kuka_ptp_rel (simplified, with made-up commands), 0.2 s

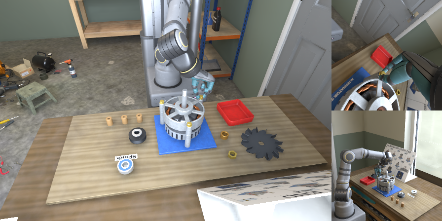R joints -44 14 -57 99 46 87 -114, 419 60 131, 1 -2 -100, -5 100 -2, 2, tips 13 29 104, 13 50 105, 6 38 53. Torso joints 404. Base. Camera 913 -127 527, -74 10 -67, 14 99 -1

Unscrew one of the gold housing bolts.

PTP_REL {A1 1.72, A2 2.11, A3 1.36, A4 -3.03, A5 -0.61, A6 3.93, A7 -4.45}
GRIP(0.0)
